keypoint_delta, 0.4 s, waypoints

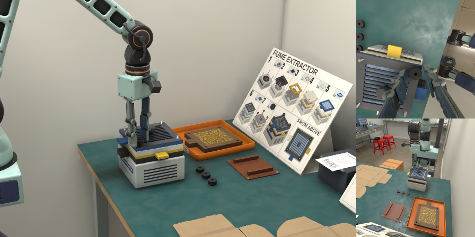R -101 650 1439, -1 100 1, -62 0 -79, 35. Base. Camera 806, 0 38 92, 100 -1 0

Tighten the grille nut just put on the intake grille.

R499500501475500494529500504 B500500500
